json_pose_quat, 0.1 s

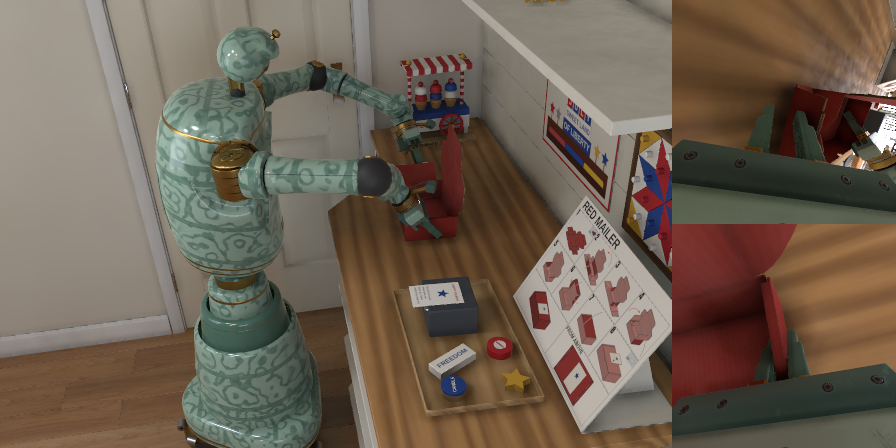R 574 -85 21, 61 0 -79, -2 -100 -1, 9. L 590 232 46, 23 -64 -73, 0 -75 66, 25. Base. Camera 266 -1676 1072, 2 85 -53, 99 -7 -8
{"right": {"position": [0.574, -0.085, 0.021], "rotation": [0.003, -0.946, 0.014, -0.325], "gripper": 0.009}, "left": {"position": [0.590, 0.232, 0.046], "rotation": [0.351, 0.929, 0.040, 0.110], "gripper": 0.025}, "base": [0.000, 0.000, 0.000]}

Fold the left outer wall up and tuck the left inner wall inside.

{"right": {"position": [0.576, -0.085, 0.014], "rotation": [0.004, -0.940, 0.019, -0.341], "gripper": 0.000}, "left": {"position": [0.591, 0.228, 0.055], "rotation": [0.359, 0.924, 0.047, 0.124], "gripper": 0.046}}
